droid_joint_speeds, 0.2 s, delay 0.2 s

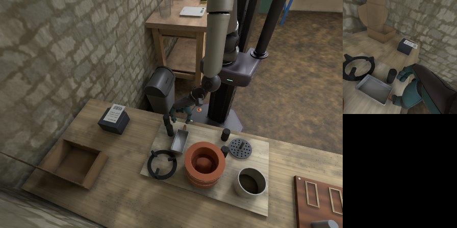R joints -1 26 13 128 92 -40 -13, 475 -17 926, 31 10 -95, 32 -95 0, 45, tips 15 17 125, 24 76 126, 6 76 126, -10 42 64, -21 39 57. Torso joints 698. Camera 832 246 1600, -44 -39 -81, -55 83 -10

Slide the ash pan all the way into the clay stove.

[-0.04, 0.13, -0.02, 0.00, -0.14, -0.04, 0.25, 0.54, 0.000, 0.000, 0.000, 0.000, 0.000, 0.000, 0.000, 0.000, 0.000, 0.000, -0.005, 0.004, -0.001, -0.001, 0.006, 0.000]
